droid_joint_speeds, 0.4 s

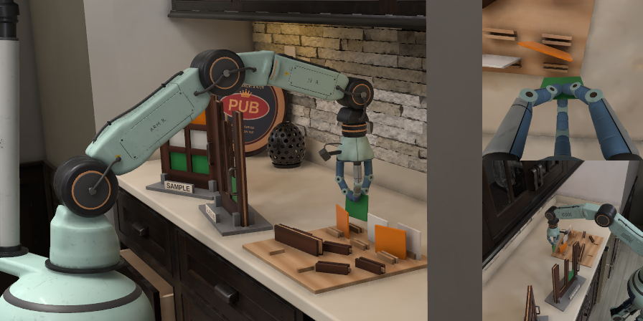R joints 27 44 59 4 71 -69, 558 -292 92, -1 0 -100, 76 65 0, 3, tips 0 -9 146, 8 3 146, -9 5 148. Torso joints 282. Base. Camera -1045 -1320 615, 74 64 -22, 65 -76 -5

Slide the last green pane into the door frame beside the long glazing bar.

[0.00, -0.01, -0.01, 0.00, 0.03, 0.00, 1.00, 0.000, 0.000, 0.000, 0.000, 0.000, 0.000, 0.000, 0.000, 0.000, 0.000, 0.000, 0.000, 0.000]
